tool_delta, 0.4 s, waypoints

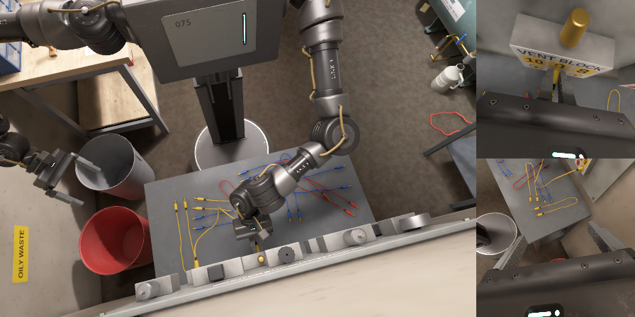R -485 788 200, 67 68 -30, -8 -34 -94, 110. L 22 918 25, 15 76 -63, -97 0 -23, 10. Base. Camera 1078, -4 94 33, 100 4 0

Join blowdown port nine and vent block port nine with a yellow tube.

R500499499500500500500 L498500497501500501515 B500500500
